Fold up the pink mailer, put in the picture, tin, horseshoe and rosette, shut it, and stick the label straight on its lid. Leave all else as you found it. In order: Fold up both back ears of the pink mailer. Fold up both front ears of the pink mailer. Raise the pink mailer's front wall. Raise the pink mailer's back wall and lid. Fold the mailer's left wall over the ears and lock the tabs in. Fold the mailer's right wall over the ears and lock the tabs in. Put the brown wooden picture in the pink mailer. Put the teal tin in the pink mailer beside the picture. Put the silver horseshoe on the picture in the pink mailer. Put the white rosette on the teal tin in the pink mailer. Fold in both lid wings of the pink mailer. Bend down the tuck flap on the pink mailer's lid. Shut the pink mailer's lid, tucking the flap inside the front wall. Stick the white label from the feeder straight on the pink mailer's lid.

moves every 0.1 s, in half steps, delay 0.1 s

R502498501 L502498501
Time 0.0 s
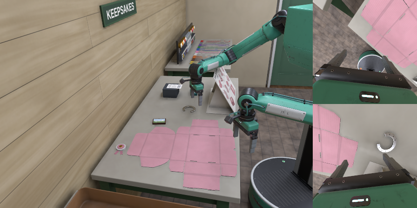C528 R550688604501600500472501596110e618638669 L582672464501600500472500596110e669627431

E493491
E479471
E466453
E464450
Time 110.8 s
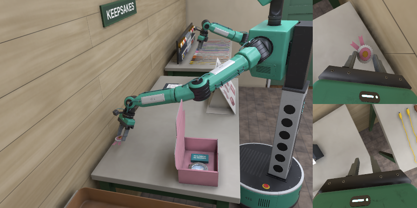C528 R580652779477596514552500586034e679637771 L434702531462589475445500583051e545632529

L507490503
L513470515500502500500
L522448531500504500500
L534424547500504500500
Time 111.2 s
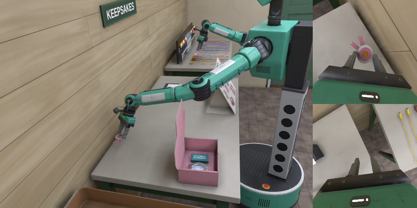C528 R580652779477596514552500586034e679637771 L436698534462589475446500584051e546631528

L544412554500504500500
L563410556500508500500
L578414552500512500500e530448446
L591422543502512499500
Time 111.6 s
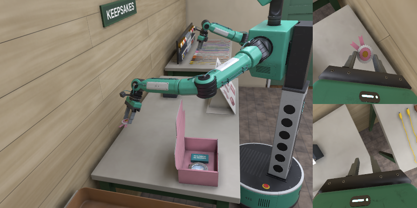C528 R580652779477596514552500586034e679637771 L447680545460589477450500587051e551623517

L600428539502514499500
L603432536502516499500
L605434532502516499500
L610444519500516500500
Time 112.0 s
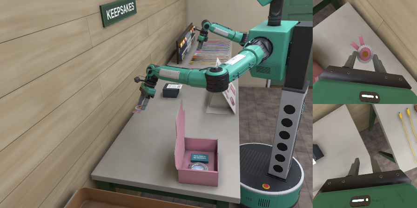C528 R580652779477596514552500586034e678637771 L468664554458589482460500592051e561611504

L616454503499518498500
L619462488500520497500
L622466478502522499500
L624468474502522499500
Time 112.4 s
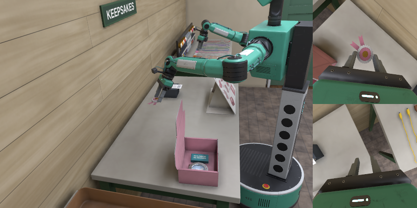C528 R580652779477596514552500586034e678637771 L493655553455589488474500596051e577595493

L623470472500520497500
L620474468500522497500e624434474
L615484458500522497500e636444480
L605502441502524499500e645448491
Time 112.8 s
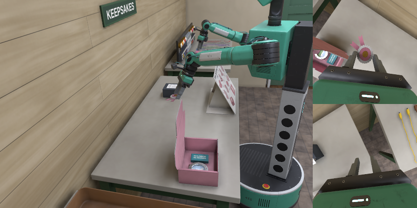C528 R580652779477596514552500586034e678637771 L516649548455589494488500599051e603578485

L592522423500524500500e642460501
L583532413500524500500e630472509
L576540410502524499500e617482514
L560548409502524499500e587494514
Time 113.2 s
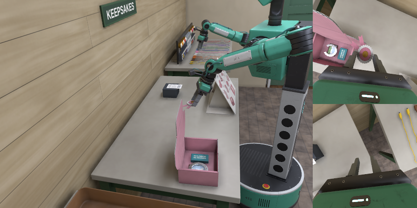C528 R580652779476596514552500586034e678637771 L539654530454589504508500600051e635569485

L543560409499526498500e558510505
L513576416499526498500e512536489
L488588422499526498500e480558475
L474590427499524498500e467570472
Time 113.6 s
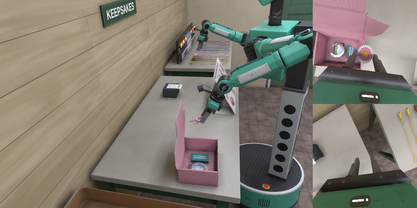C528 R580652779476596514552500586034e678637771 L545669511456589513527499596051e648572486

L475584434498522501500
L480566448498518501500
L487546462498514501500
L496522481497508500500
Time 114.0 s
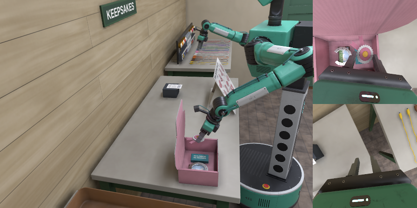C528 R580652779477596514552500586034e678637771 L539687497458589519541500591051e642588480

L501506494
L502498499500500500500
hold
hold
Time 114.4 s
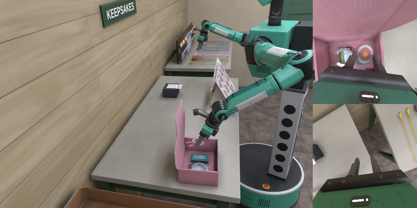C528 R580652779477596514552500586034e678637771 L539689496459589520544500590051e641591480

L503524500
L502552503
L501568502
L501572502
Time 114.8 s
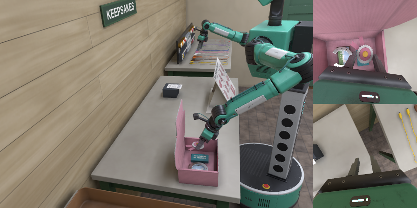C528 R580652779477596514552500586034e678637771 L539697496459589520543500590051e639594479

L503558500
L503542500
L503532500
L503526500
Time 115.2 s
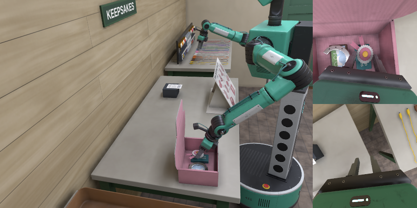C528 R580652779477596514552500586034e678637771 L539709496459589520543500590051e633600478

L504514499
L503504500
hold
hold
L503504500499500498520
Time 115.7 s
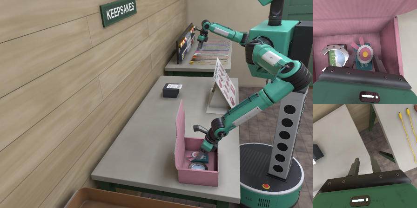C528 R580652779476596514552500586034e678637771 L539711496458589520543500590051e631601478

hold
hold
L502504499502500499500
hold
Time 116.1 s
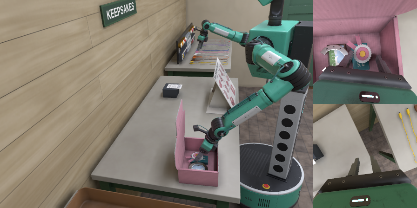C528 R580652779477596514552500586034e678637771 L539711496459589519543501590071e631601478

hold
L503492498
L503472498
L503446500
